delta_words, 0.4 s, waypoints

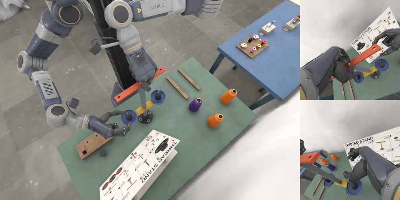R -114 585 170, 71 49 51, 56 4 -83, 45, tips 15 17 124, 24 76 125, 7 77 125, -10 40 66, -21 39 60. L -39 485 277, -1 100 0, -60 -1 80, 10, tips 18 -29 107, 18 -64 108, 6 -45 64, -10 -42 58, -22 -41 53. Base. Camera 900, -1 92 40, 100 1 0

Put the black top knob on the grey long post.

R left 29 down 45 near 20 cw 12 tipleft 11 open 1t500499500i500500500m500500500r500500500l500500500 L up 11 away 1 open 13t499509500i499491500m500501505r500500503l500500502 B500500500
